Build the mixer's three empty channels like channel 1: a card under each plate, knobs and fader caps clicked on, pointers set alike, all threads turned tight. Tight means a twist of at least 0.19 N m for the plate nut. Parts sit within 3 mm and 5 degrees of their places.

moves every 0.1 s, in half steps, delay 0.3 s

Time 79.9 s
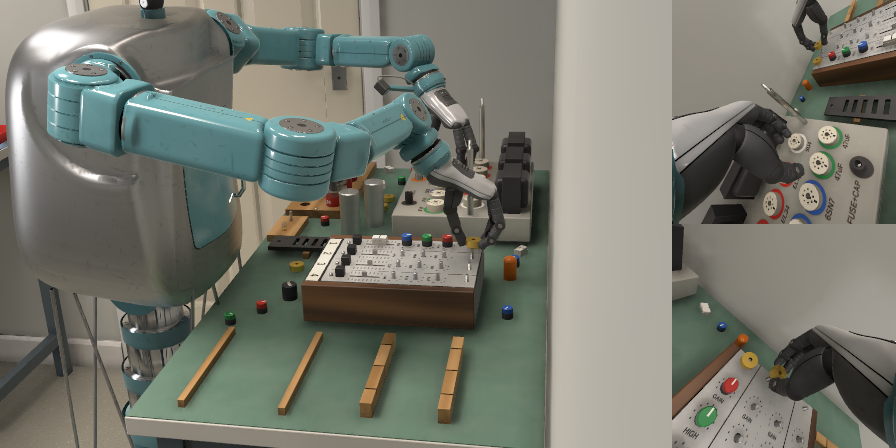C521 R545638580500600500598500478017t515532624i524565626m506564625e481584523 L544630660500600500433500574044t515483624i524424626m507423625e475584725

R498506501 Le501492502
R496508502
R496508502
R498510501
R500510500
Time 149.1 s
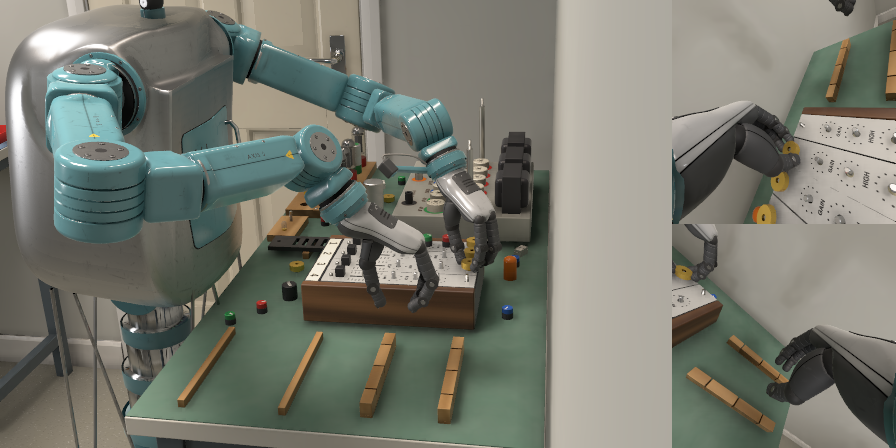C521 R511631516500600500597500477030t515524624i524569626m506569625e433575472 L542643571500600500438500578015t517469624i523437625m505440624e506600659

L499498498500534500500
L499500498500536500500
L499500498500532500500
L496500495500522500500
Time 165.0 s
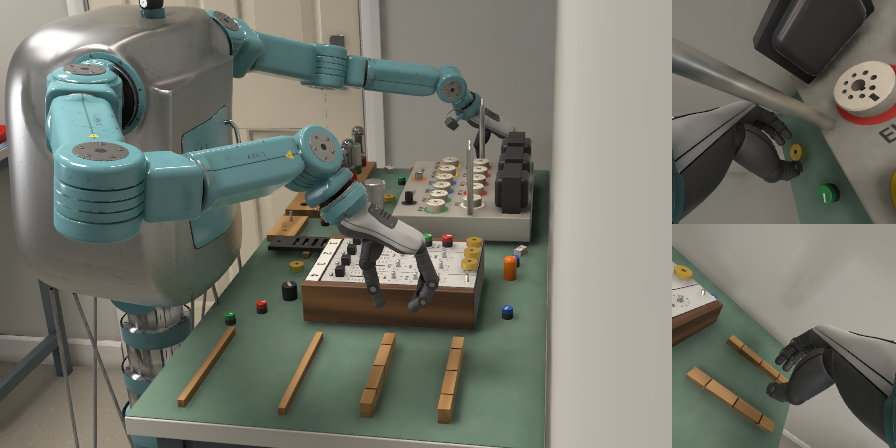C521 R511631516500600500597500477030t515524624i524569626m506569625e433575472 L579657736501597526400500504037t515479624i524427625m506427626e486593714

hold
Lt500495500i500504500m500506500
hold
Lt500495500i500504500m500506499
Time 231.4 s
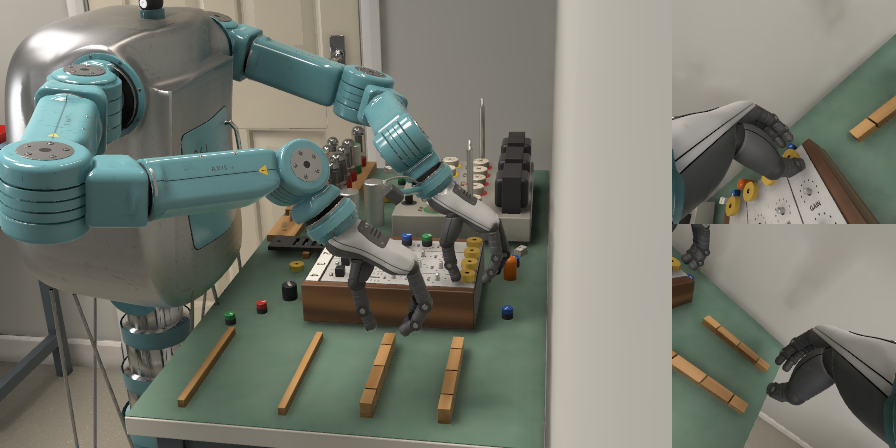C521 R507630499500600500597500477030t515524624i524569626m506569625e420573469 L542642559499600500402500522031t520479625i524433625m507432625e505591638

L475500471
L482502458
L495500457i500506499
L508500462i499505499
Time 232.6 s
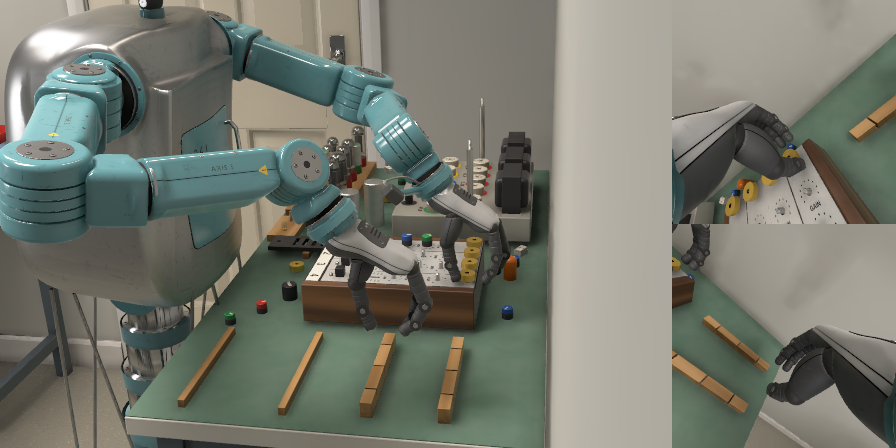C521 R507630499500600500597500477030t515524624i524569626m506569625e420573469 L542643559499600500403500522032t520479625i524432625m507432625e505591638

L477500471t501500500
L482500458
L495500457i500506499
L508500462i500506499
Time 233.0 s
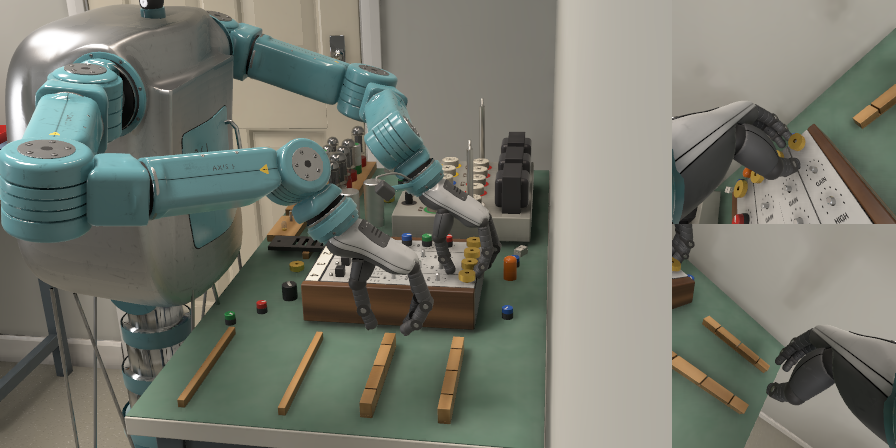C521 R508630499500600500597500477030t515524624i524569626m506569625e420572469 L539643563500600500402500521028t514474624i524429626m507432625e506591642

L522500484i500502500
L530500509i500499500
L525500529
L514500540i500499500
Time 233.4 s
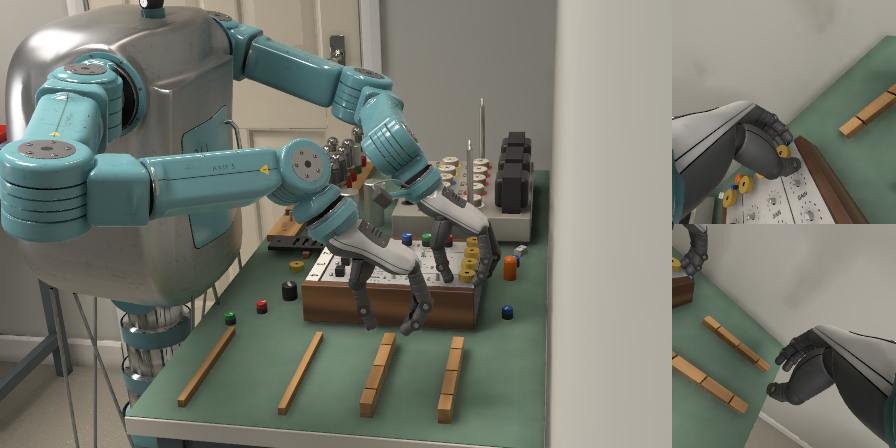C521 R508630499500600500597500477030t515524624i524569626m506569625e420572469 L538643556500600500402500522027t515474624i524433625m507431626e504591634

L501502545t495498499
L493500540t492495499e512500540
L490500522
Lt500499500
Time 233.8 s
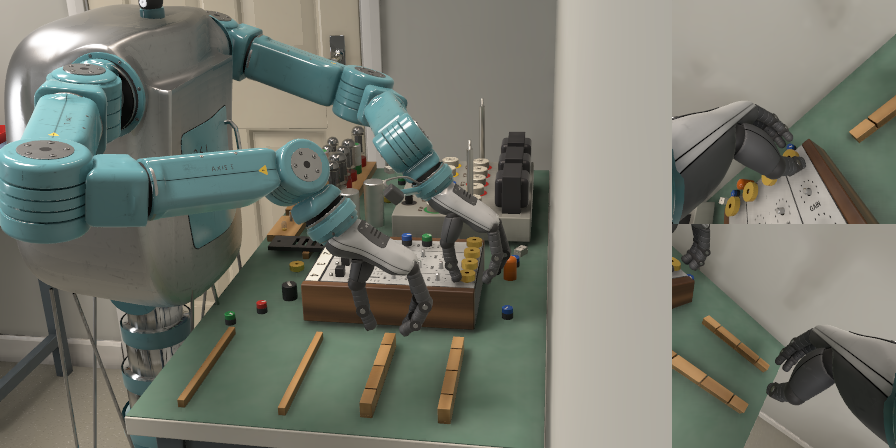C521 R507630498500600500597500477030t515524624i524569626m506569625e420572469 L542643559499600500403500522031t521478625i524432625m507432625e505591638

hold
hold
L498500484500486500500
L494500470500470500500
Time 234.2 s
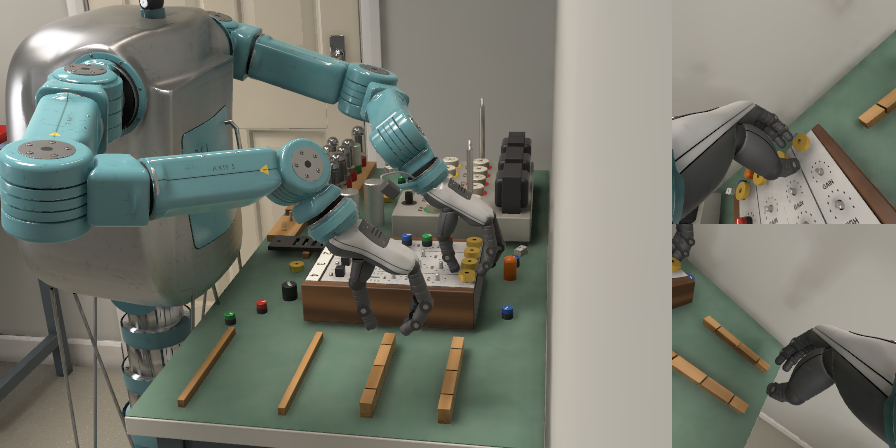C521 R508630499500600500597500477030t515524624i524569626m506569625e420573469 L541643565500600500402500522026t514474624i524432625m507432625e507591643

L493500473500464500500
L496500484500468500500
L500500494500480500500
hold
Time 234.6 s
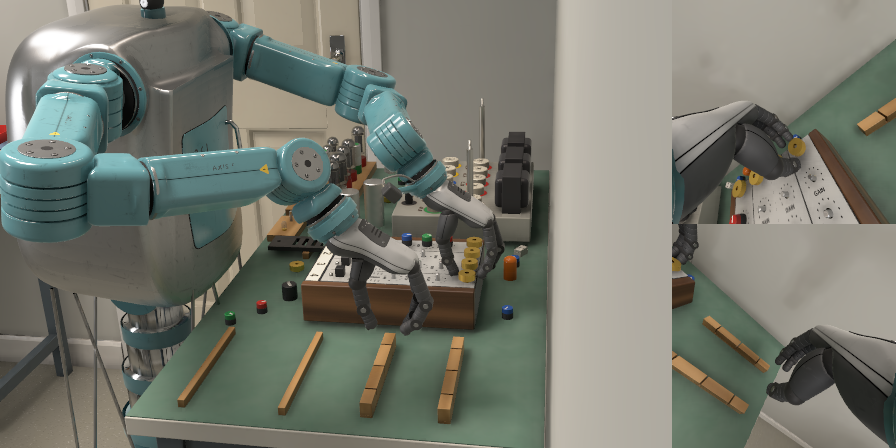C521 R508630499500600500597500477030t515524624i524569626m506569625e420573469 L540643561500600500401500512027t515474624i524432625m507432625e505591637

hold
hold
L499500503t500495500i500505500m500506500
L500500504500502500500t500489500i500510500m500511500
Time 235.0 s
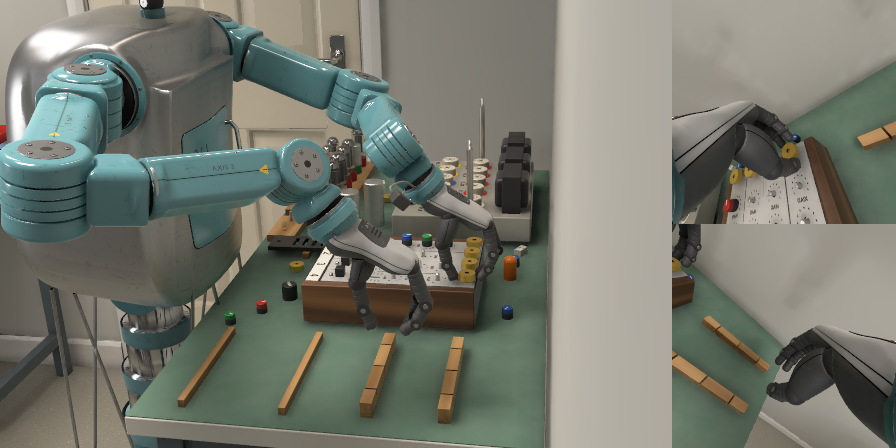C521 R508630499500600500597500477030t515524624i524569626m506569625e420573469 L540643559499600500400499496027t515474624i524432625m507432625e502591631

L502500504500514500500t501496499i500501499m500502499
L501500502500528500500t501487496i499504498m499504497
L500502500500534500500t502476491i498509497m499508495
L502500499500534500500t502472489i498513496m499512495e513492531
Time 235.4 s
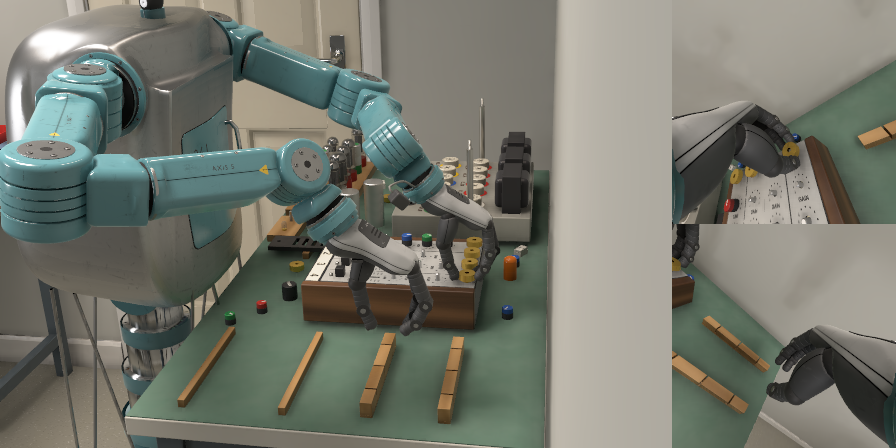C521 R508630499500600500597500477030t515524624i524569626m506569625e420573469 L540642560500600500400500498018t515471625i524437626m507438626e503592632

L503500501500536500500
L502500499500536500500t500473489i498514495m500511495
L502498499500536500500m500510496
L501498497500536500500
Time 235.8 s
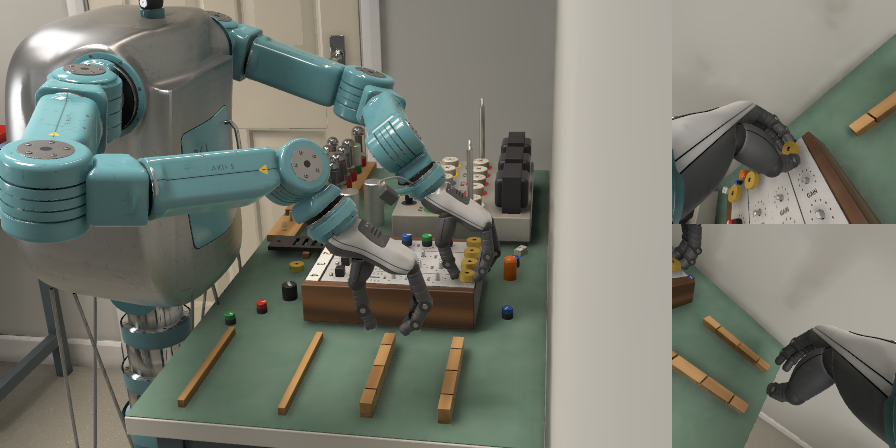C521 R508630499500600500597500477030t515524624i524569626m506569625e420573469 L539643560499600500402499522016t517469624i524436625m505439624e505591638

L501498497497536499500
L501498497497536499500
L501498497500536500500
L500498496500536500500t497473489i498515495m501508496
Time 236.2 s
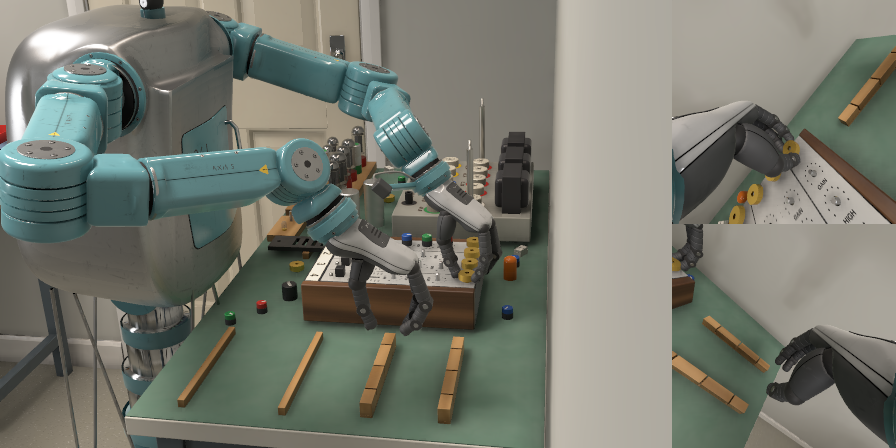C521 R508630499500600500597500477030t515524624i524569626m506569625e420573469 L540643560500600501411499546015t518468624i524436625m505440624e507591644

L500498496498536501500
L501498497498534501500e505490513
L500498496500522500500
Lt495473489i497514495
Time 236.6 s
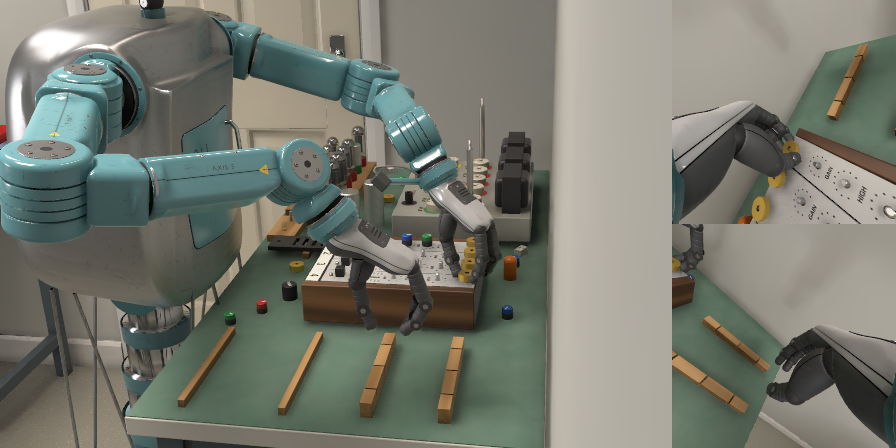C521 R508630499500600500597500477030t515524624i524569626m506569625e420573469 L540643560500600500426500567015t519468624i524436625m505440624e508590648

L498498496
hold
Lt494473489m500508497
hold
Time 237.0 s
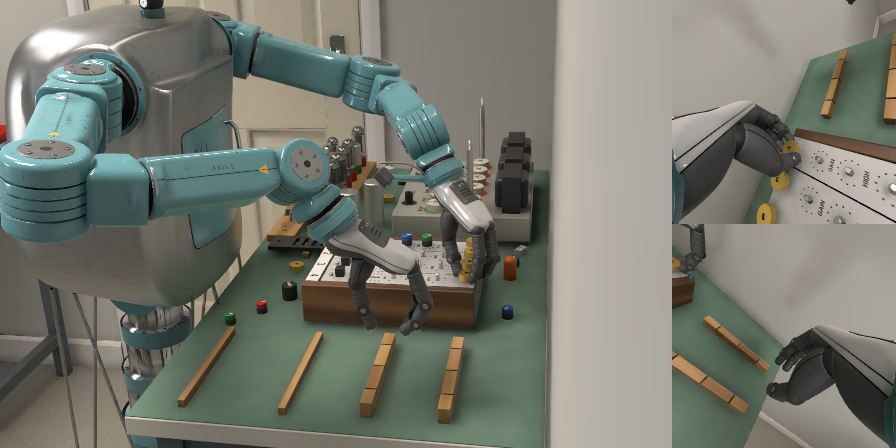C521 R508630499500600500597500477030t515524624i524569626m506569625e420573469 L540643560500600500435500576015t519468624i524436625m506440624e509589650

hold
L499498498498516501500t493473489
L499498498498530501500
L501498497500534500500
L500498496500532500500
L499498498499522498500t492473488
L499498498
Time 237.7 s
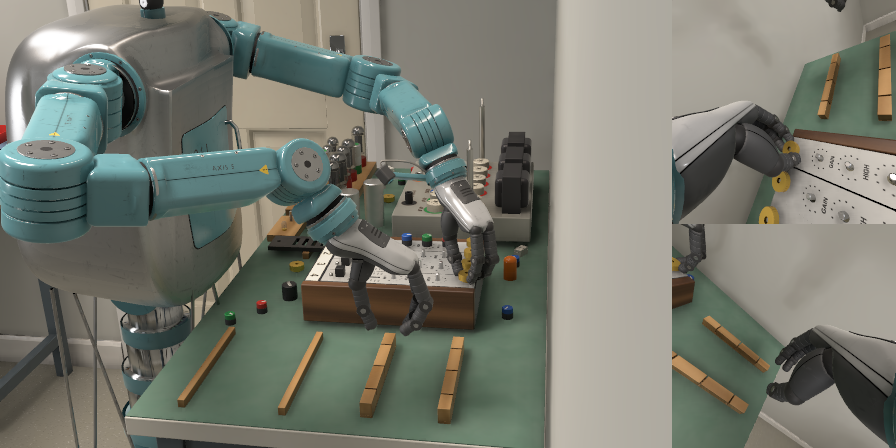C521 R508630499500600500597500477030t515524624i524569626m506569625e420573469 L540643560499600500443500582015t518468624i524436625m506440625e509589651

hold
Lt505478492i497517494m500509496
Lt513487496i498514495m499509495
Li498513496m499510496
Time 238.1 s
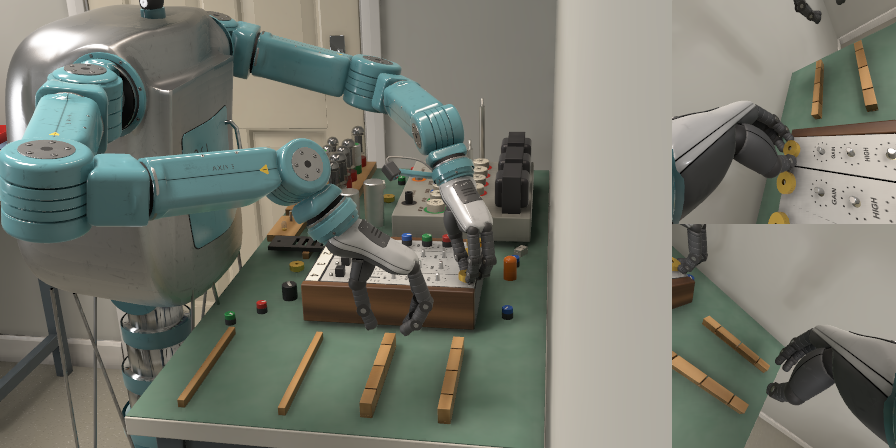C521 R508630499500600500597500477030t515524624i524569626m506569625e420573469 L541643560501600500456501590010t507464622i524436625m506441624e509589651

Li498514496
Lt511491497m500511495
L498498501500500500500t511490497i497515495m500511495
Lt511489496i497515494m499512494
L496500502i497516494
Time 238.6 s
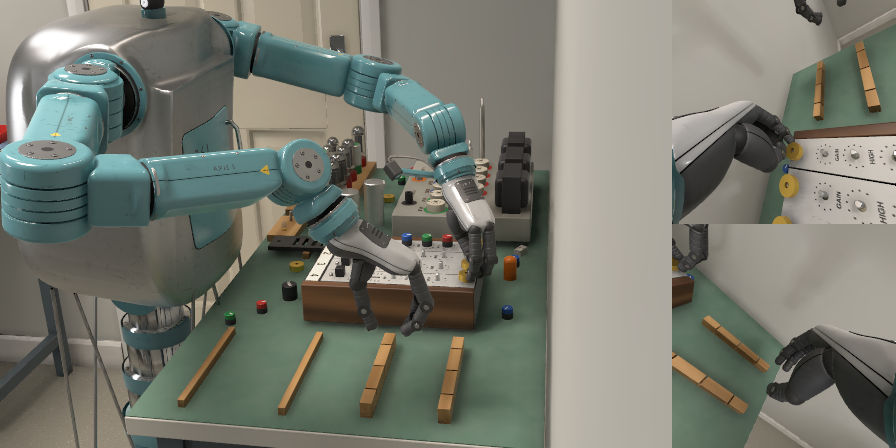C521 R508631499500600500597501477030t515524624i524569626m506569625e420573469 L541642559501600499456501590000t506448617i524440625m506444624e509589651

Lt510489495m499513493
L498500501500500500500m500514493
hold
L500504506t508491496i499511496m498514493
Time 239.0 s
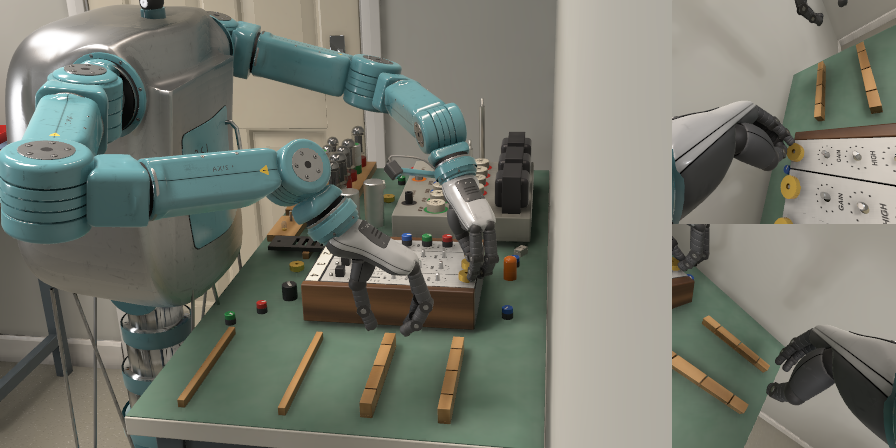C521 R508630499500600500597501477030t515524624i524569626m506569625e420573469 L541642559501600499457502590000t507448617i523441625m505443625e509589651

Lt508492496i499507497m498513493
Lt508491495i499508497
Lm498514493
Lt508490494
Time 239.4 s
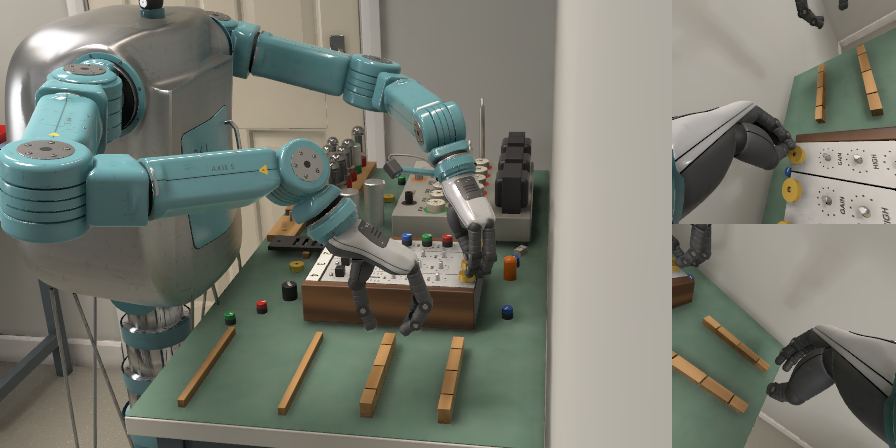C521 R508630499500600500597500477030t515524624i524569626m506569625e420573469 L541641558502600498457503590000t510447618i523448623m507442626e509588650

Lt507497497i499504498m499509495
Lt506513503i500493501m501498499
Lt504526505i502485502m502489500
Lt502527506i502483503m501486502
Lt501521504i501483502m501489501
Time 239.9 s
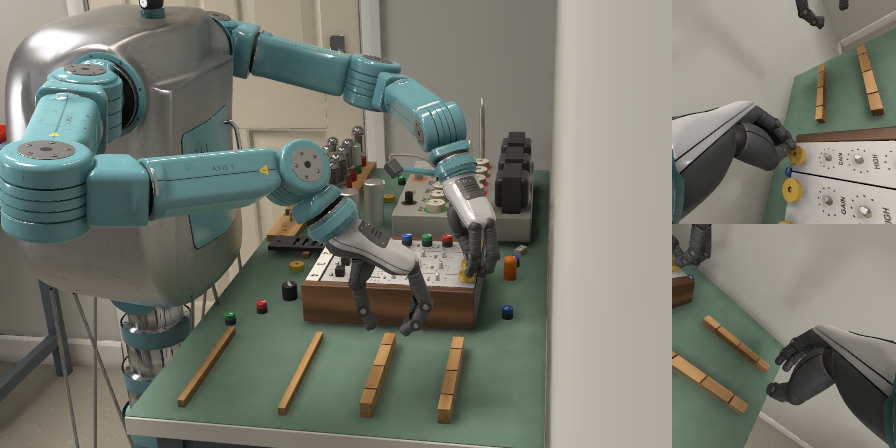C521 R508630499500600500597500477030t515524624i524569626m506569625e420573469 L541641558502600498457503590000t512448617i523449623m504443626e509588650

Lt500518504i500493500m500496500
Lt499517504i500499500
Lt499516504
Lt499516504
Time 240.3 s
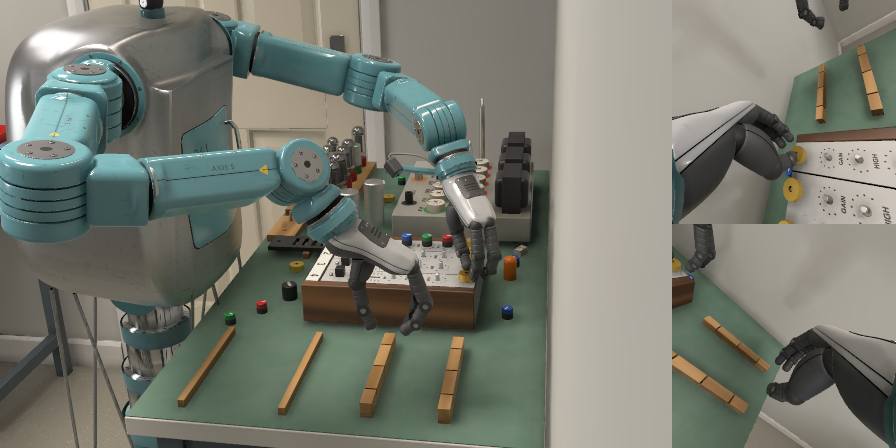C521 R508630499500600500597500477030t515524624i524569626m506569625e420573469 L541640558502600498457503590020t516466621i524432626m506431626e509588650

Lt500502501
Lt500494500m501501500
Lt500492499
hold
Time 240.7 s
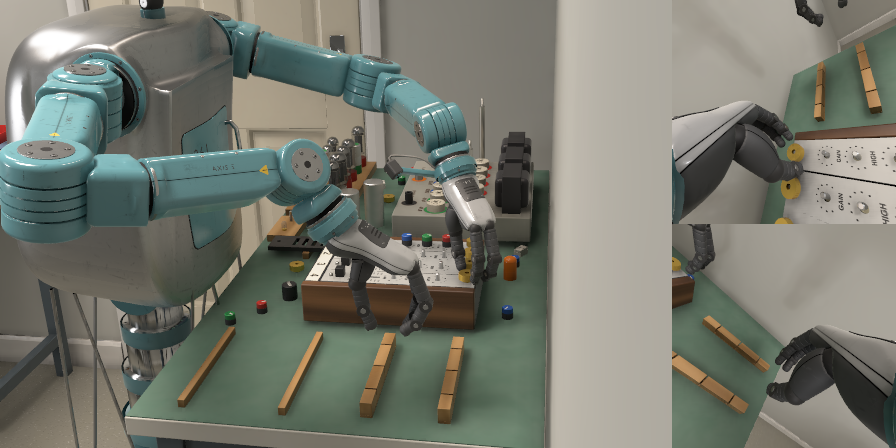C521 R508630499500600500597501477030t515524624i524569626m506569625e420573469 L541642559501600499457502590037t515482625i524431626m506430626e509589650

hold
L494504502503462503500e495510493
L491506504502422506500t500499500
L491504499501402502500
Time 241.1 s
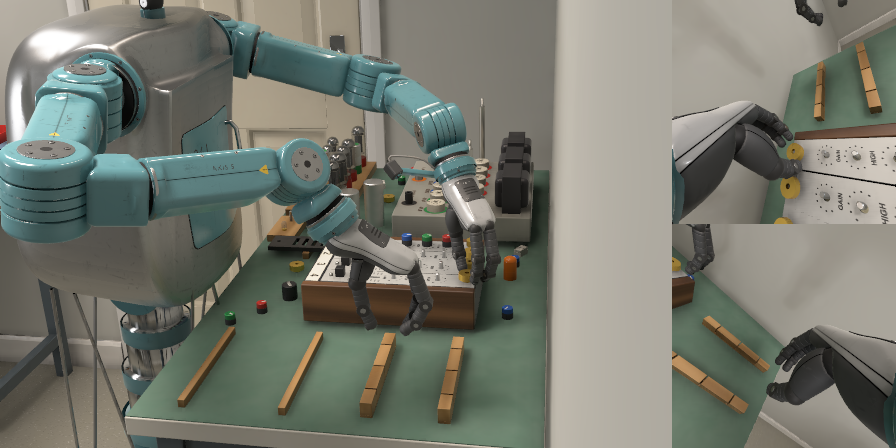C521 R508630499500600500597500477030t515524624i524569626m506569625e420573469 L541642559501600499457502590031t515477625i524431626m507431626e509589651

L496502500500396500500
L499498498499394498500e480506426
L500500500502398499500e475492415
L500498500502430499500
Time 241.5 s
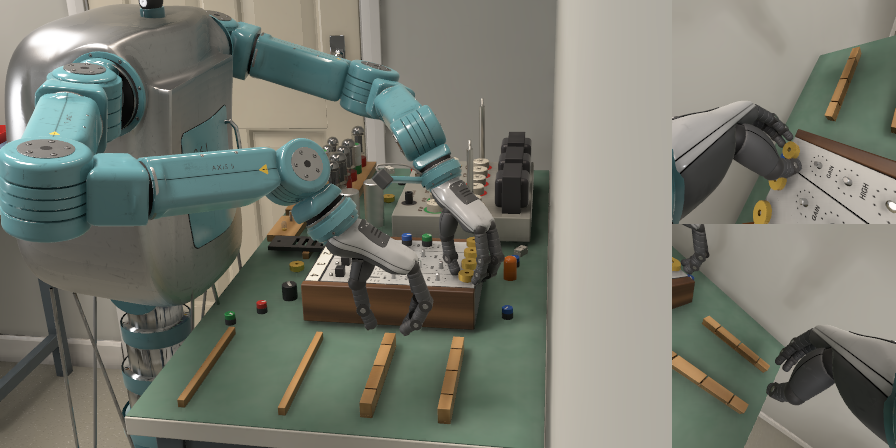C521 R508630499500600500597500477030t515524624i524569626m506569625e420572469 L540643560499600500421499562030t515476625i524431626m507431626e508591647

L498498501502470499500
hold
hold
L499500498500500500500t500498500i499503500m500503500
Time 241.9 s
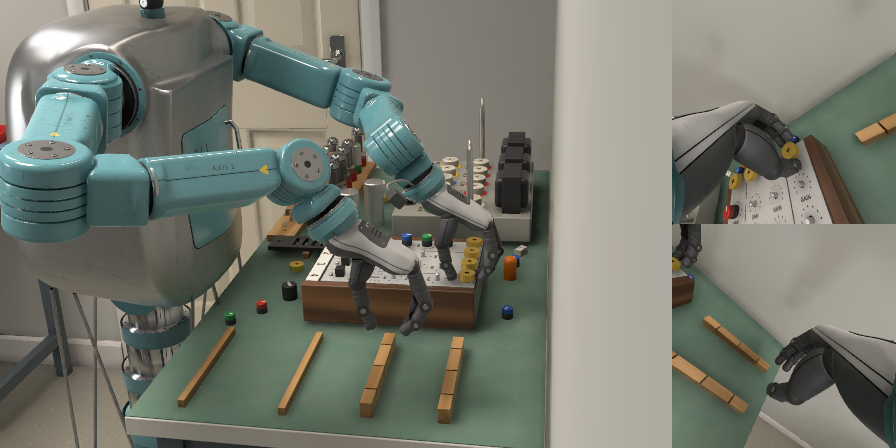C521 R508630499500600500597500477030t515524624i524569626m506569625e420572469 L540642559499600500400499499029t515475625i524431626m507431626e503591632

L499500498t500492500i499508500m500508500
Lt500490500i500510500m500509500
L502502499t500492498i500504499m499504498
Lt502483494i499507497m499507496
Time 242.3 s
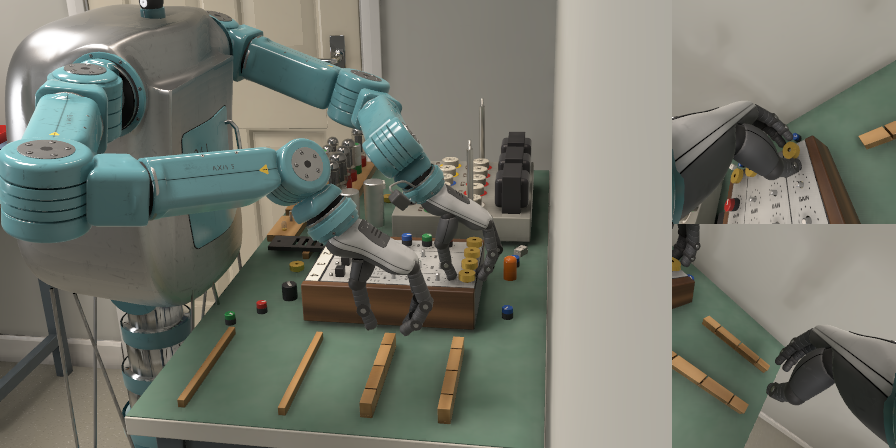C521 R508630499500600500597500477030t515524624i524569626m506569625e420573469 L540642560500600500400500496029t515475625i524431626m507432626e503591631

L500502500t503472489i498511495m499512494
L500500500500502500500t503471488i498513495m499513494
L501500502500512500500i498514495m499513494
L503500501500528500500
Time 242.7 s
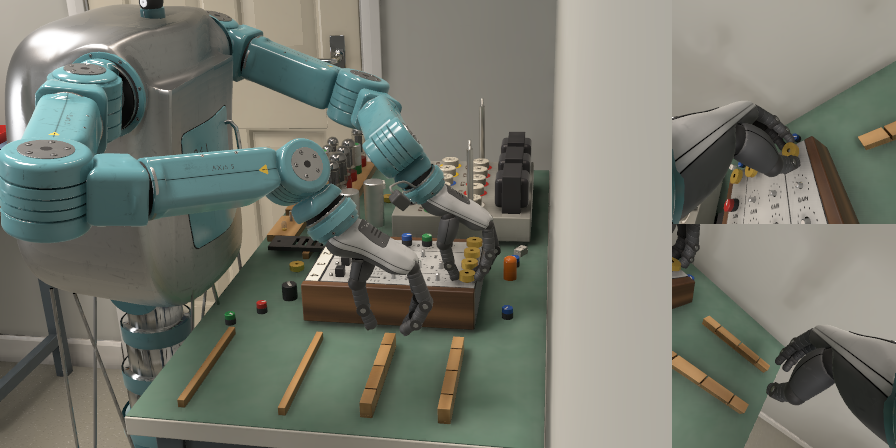C521 R508630499500600500597500477030t515524624i524569626m506569625e420573469 L540643559499600500400499496018t515470624i524437625m506437625e502591631

L503500501500536500500
L503498501499538498500
L503498501499538498500
L503500501500538500500t499473489e513492531
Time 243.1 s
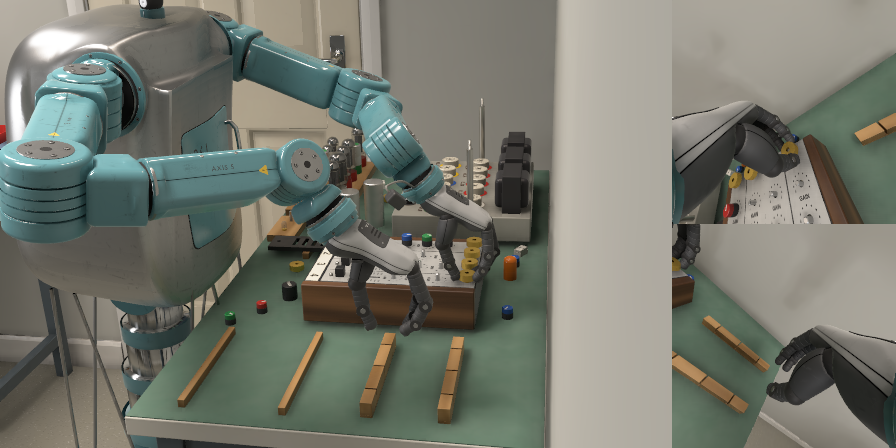C521 R508630499500600500597500477030t515524624i524569626m506569625e420573469 L539643559499600500400499505015t517468624i525438625m505438625e503592634

L504498498500538500500
L504498498500540500500
L502498499500540500500t496472489m501510496
L502498499498538501500
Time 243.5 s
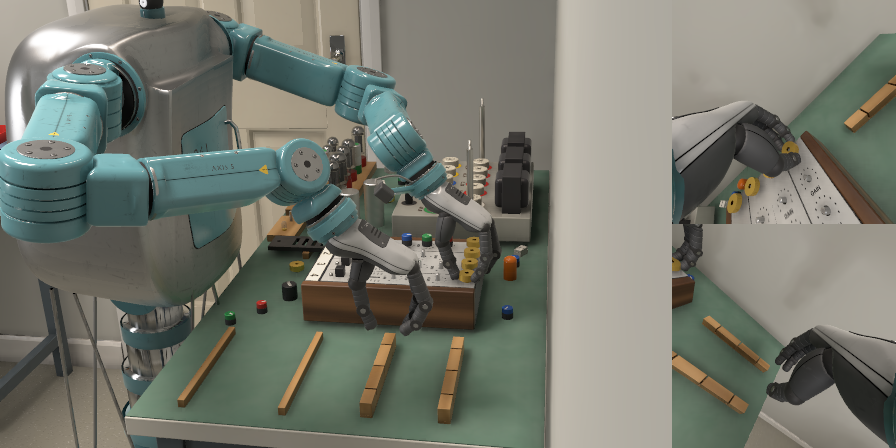C521 R508630499500600500597500477030t515524624i524569626m506569625e420573469 L539643560500600500405500532015t519468624i525438625m505439624e506591641

L501498497498526501500
Lt493473489i497514495
hold
Lt491473488
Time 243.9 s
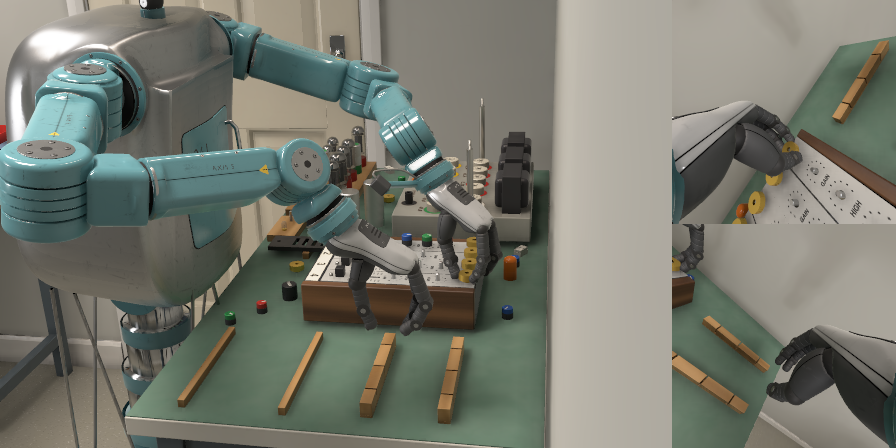C521 R508630499500600500597500477030t515524624i524569626m506569625e420573469 L540643560500600500418500557014t521468624i525438625m505440624e508591646

hold
hold
L502500499500516500500t490473488
L502500499500526500500
L501498497499520498500t488473488
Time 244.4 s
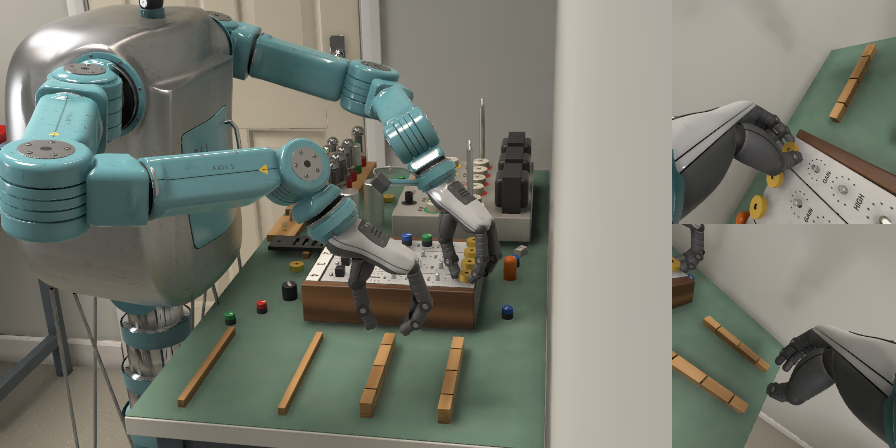C521 R508630499500600500597500477030t515524624i524569626m506569625e420573469 L540643560499600500420500560014t522468624i524438625m505440624e508591647

hold
L505500502500502500500i498510496m500513494
hold
hold
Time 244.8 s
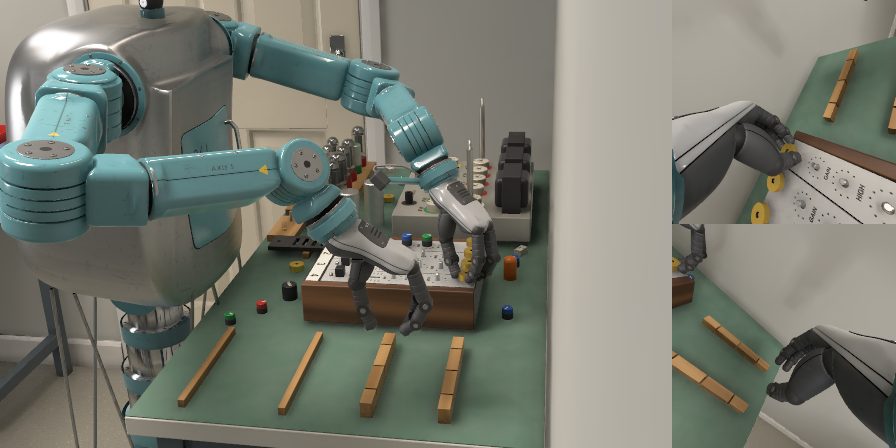C521 R508630499500600500597500477030t515524624i524569626m506569625e420573469 L539643559500600500428500570014t519468624i524440624m506438625e508590648

L506500504500516500500t490474488i498509497
L506500504500528500500
L509500505500522500500
L512498508t490475488i499505498m500515493
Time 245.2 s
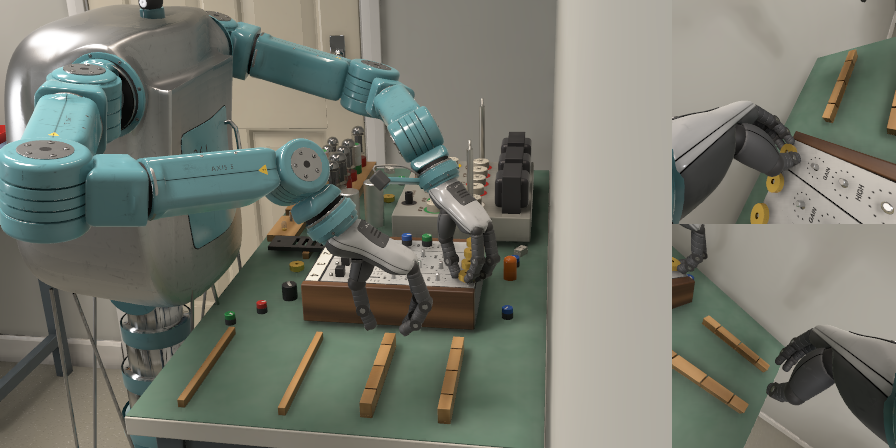C521 R508630499500600500597500477030t515524624i524569626m506569625e420573469 L539643559500600499430500571013t518467624i524441624m506437625e508590648

hold
hold
hold
L501500502500500500500
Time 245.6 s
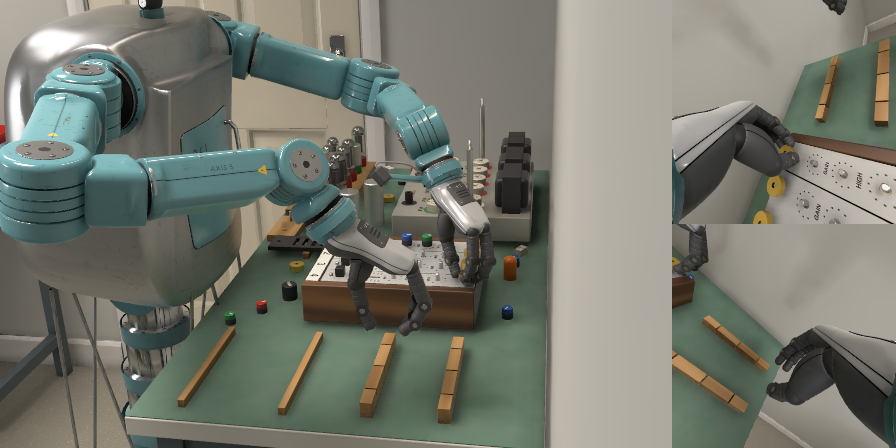C521 R507630499500600500597500477030t515524624i524569626m506569625e420573469 L538643558499600499439500579011t517466623i523444623m507436625e508590650

hold
L505500502t491476489i500503499
Lt495479491i500503499m497515494
hold
Lt497485494m498510496
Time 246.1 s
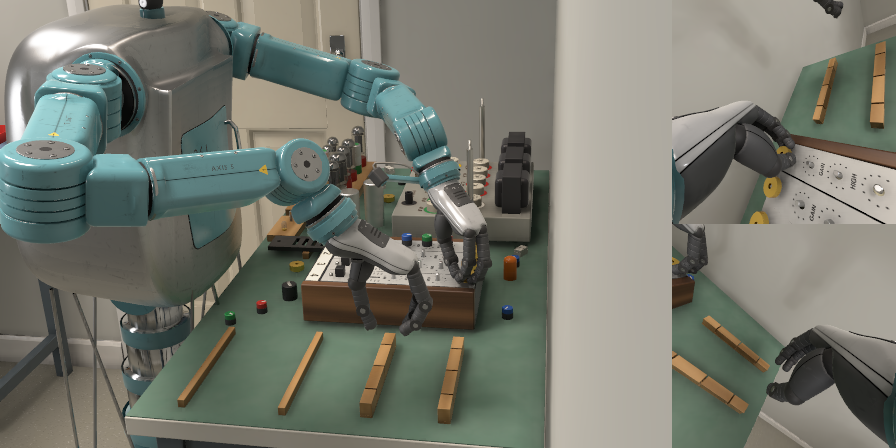C521 R508630499500600500597500477030t515524624i524569626m506569625e420573469 L537643558498600499440500580008t512465622i522448622m509436625e508591650

Lt499495499i500499501m501503499
Lt500501500i500497501m501500500
Li500496501m501499500
Lt498500499i500496500m500498500
Lt498501499i500496500m500498499
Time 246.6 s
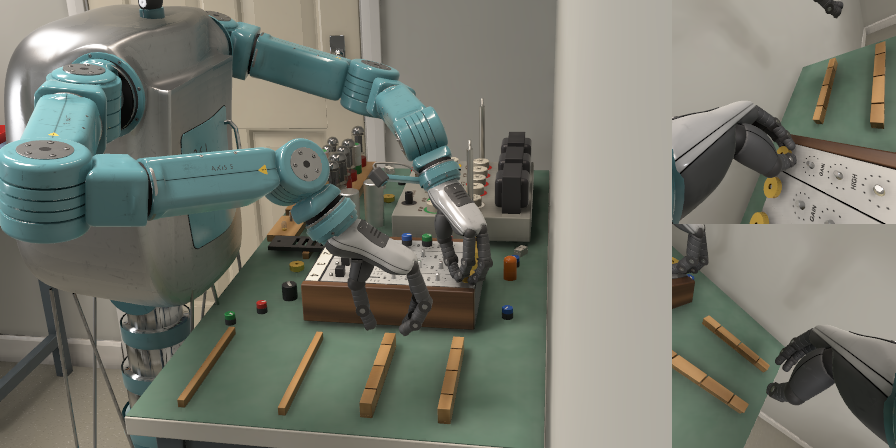C521 R508630499500600500597500477030t515524624i524569626m506569625e420573469 L537643558498600499440500580009t513466623i522449622m508435626e508591649

Lt498505499i501492501m500495499
Lt499506501i501488503m499497500
Lt500506501i501486503m498499500
Li501492502
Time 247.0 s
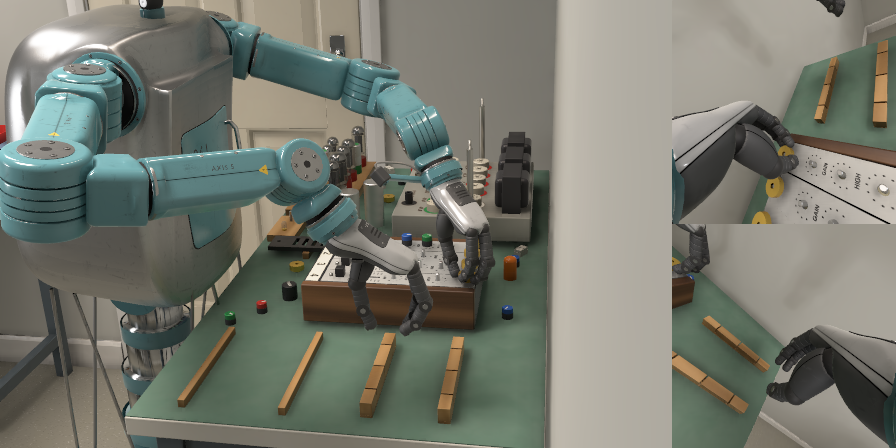C521 R508630499500600500597500477030t515524624i524569626m506569625e420573469 L538643558499600499439500580016t514470623i522444622m509433625e508591649

Lt502501501i500498501
Li500501500
hold
hold
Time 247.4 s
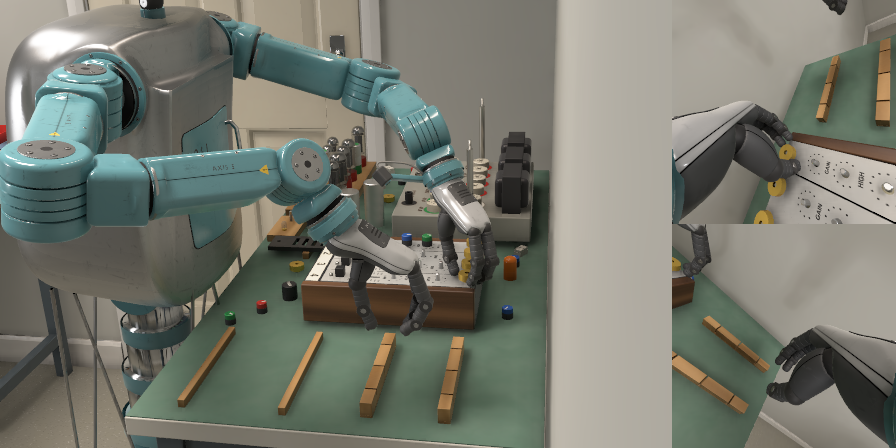C521 R508630499500600500597500477030t515524624i524569626m506569625e420573469 L539643559499600499439500579031t514476624i524431625m507431625e508590650

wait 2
L503500503502464499500
L507500506504428498500
L506498504502414499500
L504498500500414500500e484504442
L500500500500414500500e484486431
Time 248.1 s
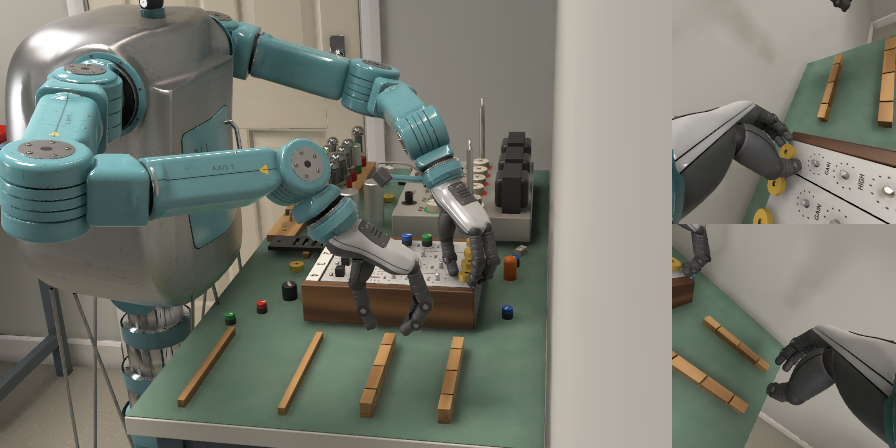C521 R508630499500600500597500477030t515524624i524569626m506569625e420573469 L539643559499600500432500573029t515476625i524432625m507431625e508591649

L500500500501420497500
L500498500501448497500e484488452
hold
hold
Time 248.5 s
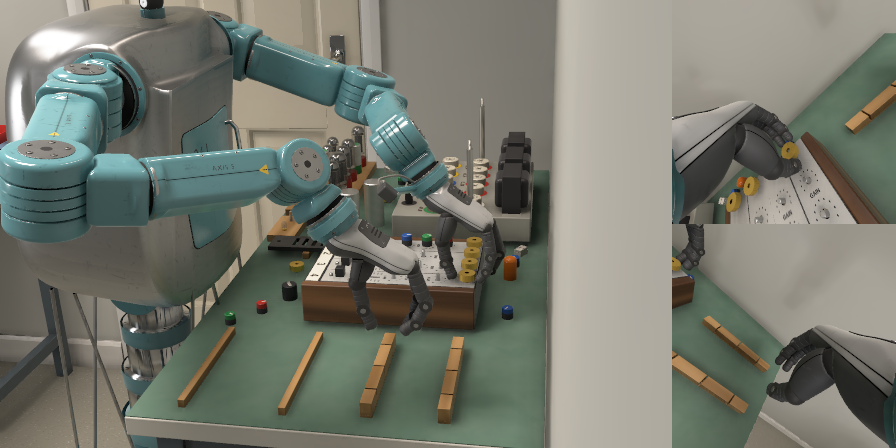C521 R508630499500600500597500477030t515524624i524569626m506569625e420572469 L540643559499600500402499519029t515476625i524432625m507431625e505591637

hold
Lt500496499i500502500m500502500
L500498500500502500500t500490499i500507500m500508500
L500498500500516500500t500488500i500511500m500511500
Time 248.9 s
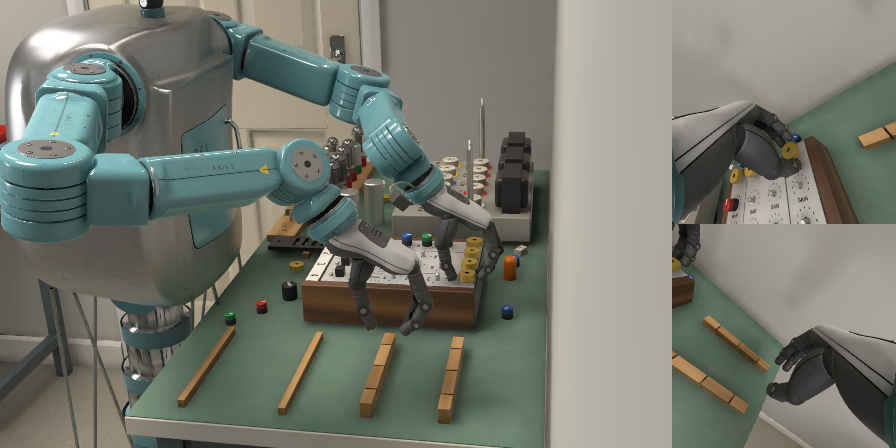C521 R508630499500600500597500477030t515524624i524569626m506569625e420572469 L540643560500600500400500496029t515476625i524432625m507431625e503589631

L500500500500530500500t500498500i500500499m499500500
L501500502500536500500t501489496i499502498m499502497
L500500500500538500500t502478491i498507497m499507495
L503500501500538500500t502473489i498511496m500511495
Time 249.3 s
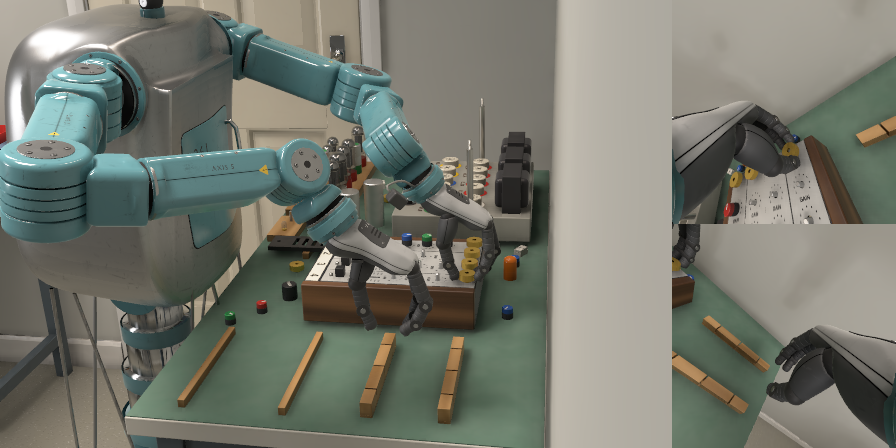C521 R508630499500600500597500477030t515524624i524569626m506569625e420572469 L540642559500600500400500504019t515471625i524437626m507437626e504589633

L503498501500538500500t502475490m500510496
L504498500500538500500t501474490i499513496m500511496
L504498498498538501500e510492528
L501498497498538501500t498474489
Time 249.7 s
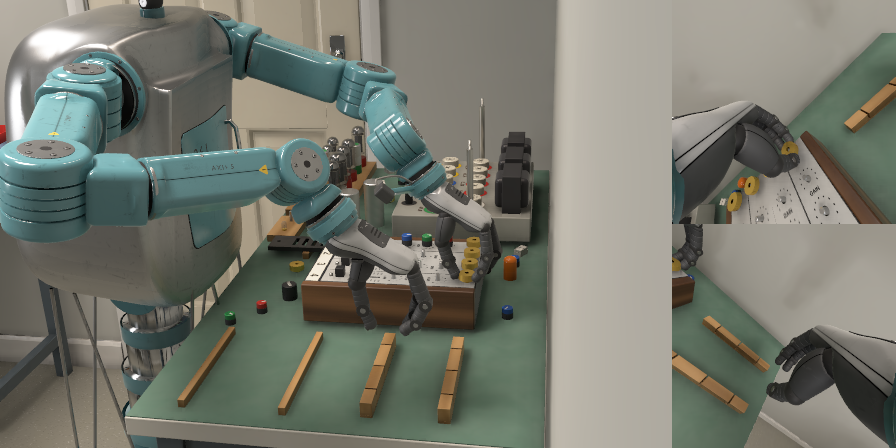C521 R508630499500600500597500477030t515524624i524569626m506569625e420572469 L539643560500600500405500531016t517468623i523436624m506437624e506590639

L501498497498536501500t496474489i498513496
L500498496500522500500
Lt492474490m500507497
hold
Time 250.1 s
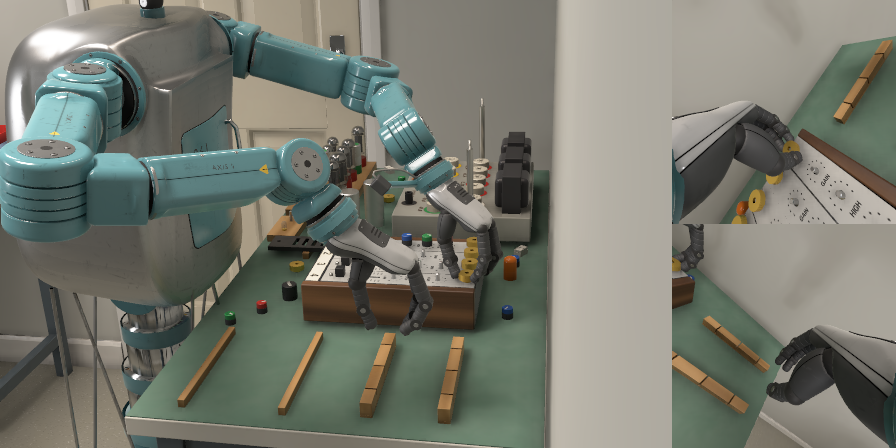C521 R508630499500600500597500477030t515524624i524569626m506569625e420572469 L540643560500600500417500555015t522468624i524436625m506439624e508589646

L500498496498502501500t491474489i498514495
L500498496
Lt490474489
hold
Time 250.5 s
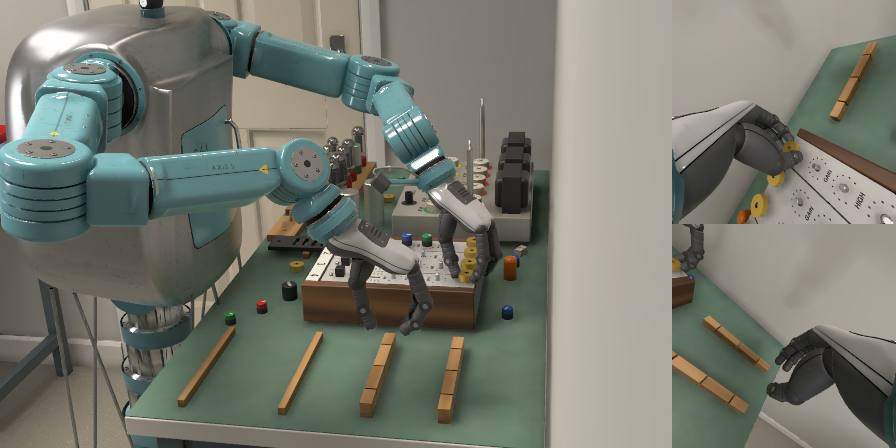C521 R508630499500600500597500477030t515524624i524569626m506569625e420572469 L540643560500600501420499560015t522467624i524436625m505440624e508588647

Lt489474489
L500498496500504500500
L500498496500516500500t488474489
L500498496498526501500
L500498496498520501500
Lt488474489
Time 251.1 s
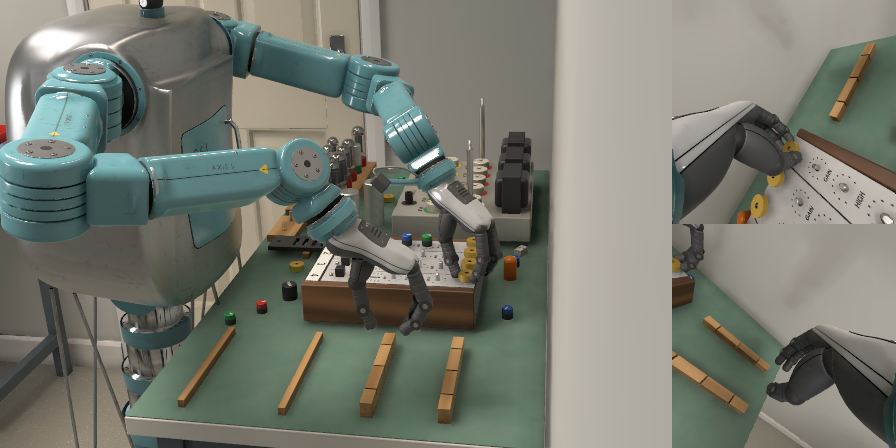C521 R508630499500600500597500477030t515524624i524569626m506569625e420572469 L540643560500600501421499562015t521468624i524436625m505439624e509588647

hold
Lt506479492i497518494m500507497
Lt513490497i498514496m500508497
hold
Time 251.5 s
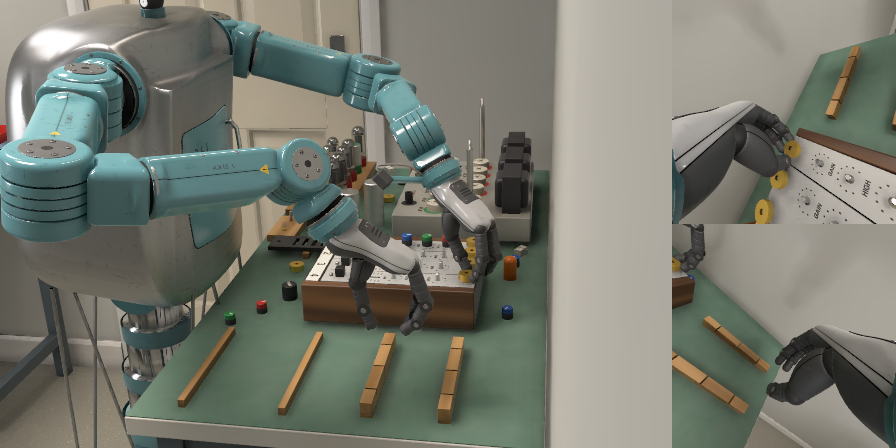C521 R508630499500600500597500477030t515524624i524569626m506569625e420572469 L541643560500600500428500570001t503457619i524437624m506443622e509588649

Lt512493498i498513496m499510496
Lt511492497i497514495m499511495
L498498501500500500500t511491497i497515495m499512495
hold
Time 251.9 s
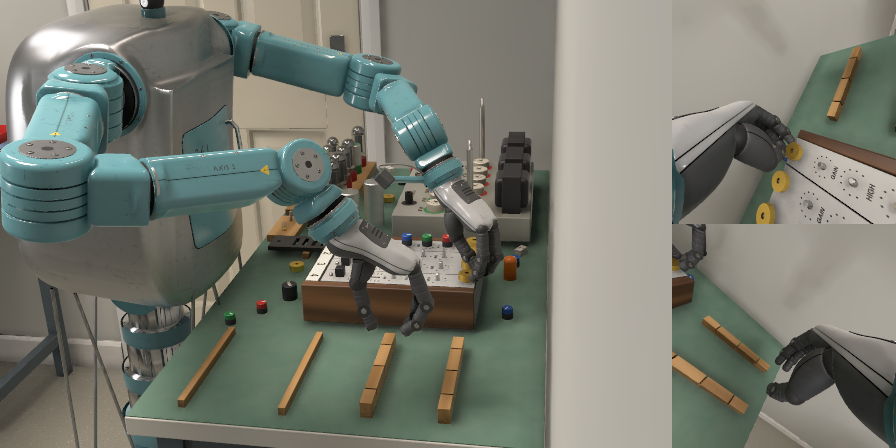C521 R508630499500600500597501477030t515524624i524569626m506569625e420572469 L541642560500600500428500570000t506447616i525440625m506442624e509588648

Li497515495m499513494
Lt509490496i496515494m499515493
hold
L494502502t509491497i497514495m500514493
Lt508502501i499507497m500507496
